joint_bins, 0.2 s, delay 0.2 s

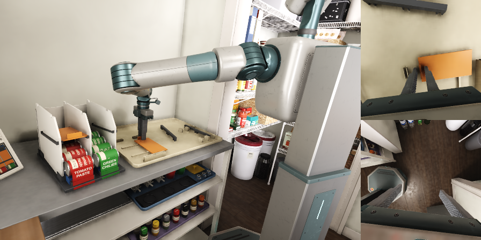R joints 21 109 -54 139 -102 56 -140, 278 -497 143, 0 0 -100, 0 -100 0, 128. L joints 52 71 -71 101 -105 76 139, 508 499 31, 0 0 -100, -95 -32 0, 24. Torso joints 764. Base. Camera -527 752 467, 87 -40 -29, -39 -92 10

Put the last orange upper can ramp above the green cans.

128 128 128 128 128 128 128 255 127 129 128 129 128 126 128 0 128 128 128 128
